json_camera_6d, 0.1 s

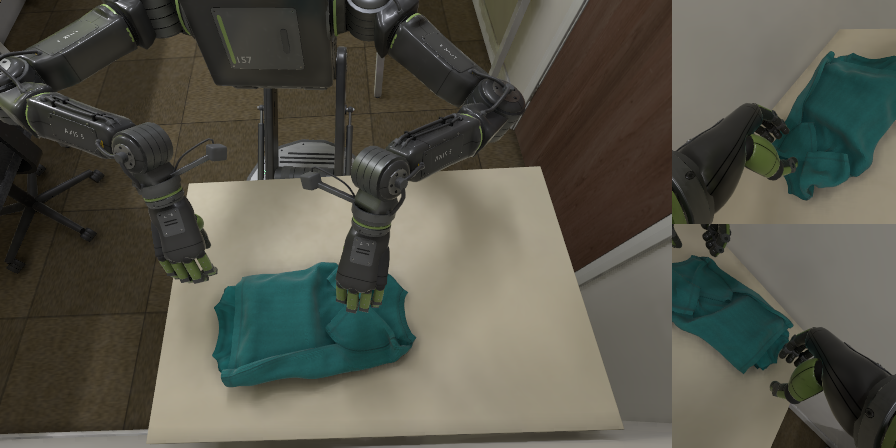R -236 60 693, 5 45 89, 27 85 -45, 39, tips 15 20 124, 21 74 125, 4 74 125, -13 75 122, -28 76 109. L 31 103 665, 5 45 89, 27 -87 42, 40, tips 15 -20 124, 21 -74 125, 4 -74 125, -13 -75 122, -28 -76 109. Base. Camera 780, -4 -44 -90
{"right": {"position": [-0.236, 0.060, 0.693], "rotation": [0.960, -0.267, 0.081, 0.274, 0.852, -0.447], "gripper": 0.039, "thumb": [0.015, 0.020, 0.124], "index": [0.021, 0.074, 0.125], "middle": [0.004, 0.074, 0.125], "ring": [-0.013, 0.075, 0.122], "little": [-0.028, 0.076, 0.109]}, "left": {"position": [0.031, 0.103, 0.665], "rotation": [-0.962, -0.216, 0.167, 0.268, -0.867, 0.419], "gripper": 0.040, "thumb": [0.015, -0.020, 0.124], "index": [0.021, -0.074, 0.125], "middle": [0.004, -0.074, 0.125], "ring": [-0.013, -0.075, 0.122], "little": [-0.028, -0.076, 0.109]}, "base": [0.000, 0.000, 0.000]}

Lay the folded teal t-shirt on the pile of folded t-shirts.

{"right": {"position": [-0.257, 0.062, 0.694], "rotation": [0.980, -0.194, 0.049, 0.196, 0.877, -0.439], "gripper": 0.039, "thumb": [0.015, 0.020, 0.124], "index": [0.021, 0.074, 0.125], "middle": [0.004, 0.074, 0.125], "ring": [-0.013, 0.074, 0.122], "little": [-0.028, 0.076, 0.109]}, "left": {"position": [0.022, 0.095, 0.669], "rotation": [-0.980, -0.149, 0.132, 0.192, -0.889, 0.417], "gripper": 0.040, "thumb": [0.015, -0.019, 0.124], "index": [0.021, -0.074, 0.125], "middle": [0.004, -0.074, 0.125], "ring": [-0.013, -0.074, 0.122], "little": [-0.028, -0.076, 0.109]}, "base": [0.000, 0.000, 0.000]}
